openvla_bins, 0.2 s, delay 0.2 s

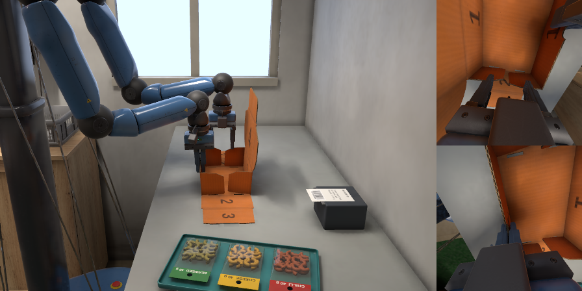R -58 74 1321, 3 94 34, 100 -4 1, 7. L 12 -2 1436, -1 94 34, -100 -1 -1, 66. Base. Camera 568, 0 -94 -33

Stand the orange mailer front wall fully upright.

128 128 128 128 128 128 15 128 128 128 128 128 128 168 128 128 128
